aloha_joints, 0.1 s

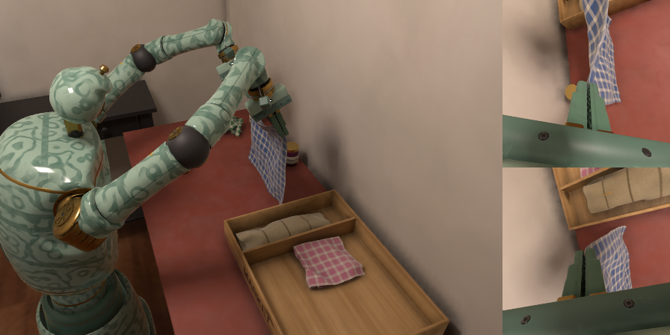R joints 141 12 -104 59 -123 119 94, 659 -145 305, 38 -22 -90, -92 0 -39, 2. L joints 133 28 -93 65 148 -89 130, 656 103 305, 29 -53 -80, -82 29 -49, 2. Torso joints 197. Base. Camera 239 -1020 906, 28 75 -60, 93 -35 -1
[2.320, 0.492, -1.625, 1.137, 2.588, -1.545, 2.264, 0.02, 2.455, 0.218, -1.806, 1.031, -2.154, 2.072, 1.646, 0.02, 0.197, 0.000, 0.000, 0.000]

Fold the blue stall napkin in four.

[2.320, 0.566, -1.641, 1.292, 2.572, -1.503, 2.336, 0.03, 2.455, 0.275, -1.801, 1.167, -2.141, 2.104, 1.703, 0.03, 0.197, 0.000, 0.000, 0.000]
